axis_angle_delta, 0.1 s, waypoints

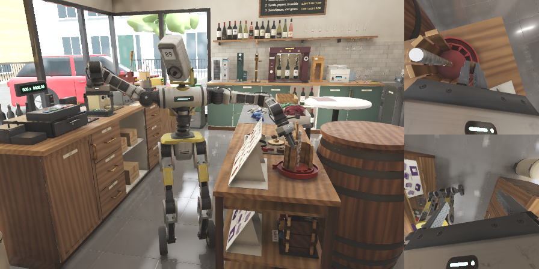R 303 -453 376, 0 0 -100, 0 -100 0, 110. L 517 515 167, 41 32 -85, 61 -79 0, 11. Base. Camera 1791 -193 645, -94 17 -28, 18 98 -2

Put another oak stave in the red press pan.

right position: 0.0 0.0 0.0
left position: 0.0 -0.1 -1.2; gripper: 0.0
base: 0.0 0.0 0.0
